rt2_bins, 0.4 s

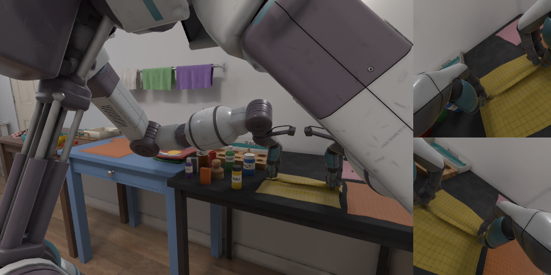R 594 -343 818, 0 0 -100, 99 11 0, 0, tips 22 51 154, 30 69 154, 5 62 154. L 573 -151 817, 1 0 -100, -100 -8 -1, 0, tips 21 -55 150, 30 -67 153, 6 -82 153. Base. Camera -199 -388 1120, 81 55 -21, 56 -83 -1

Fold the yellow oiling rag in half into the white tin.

0 128 128 130 128 128 128 255 128 128 128 128 128 128 128 128 128 128 128 130 128 128 128 255 127 137 133 128 124 132 128 130 129 128 128 128
